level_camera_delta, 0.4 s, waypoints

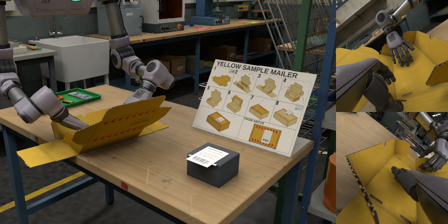R -338 546 1162, -4 100 -4, 78 6 62, 29, tips 56 104 74, 30 143 97, 5 153 102, -20 142 102, -44 122 85. L -139 486 1239, -9 100 -3, 62 8 78, 48, tips 14 -6 125, 22 -69 125, 5 -70 125, -13 -69 122, -34 -73 110. Base. Camera 1342, 0 33 94, 100 0 0

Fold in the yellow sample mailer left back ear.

R493508499496501507485t500500500i500500500m500478518r500503496l500500500 L495506501516502490492t500499500i500508500m500508500r500508500l502508500 B500500500
